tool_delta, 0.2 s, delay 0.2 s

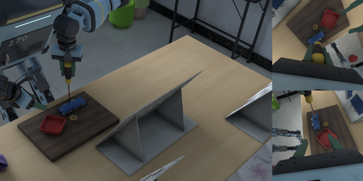R -299 969 1090, 50 71 49, 70 0 -71, 70. L -195 897 1193, 0 100 -1, -100 0 5, 29. Base. Camera 1895, 5 63 78, 100 -8 0

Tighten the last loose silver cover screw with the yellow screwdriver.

R500500500 L519518505500500394471 B500500500
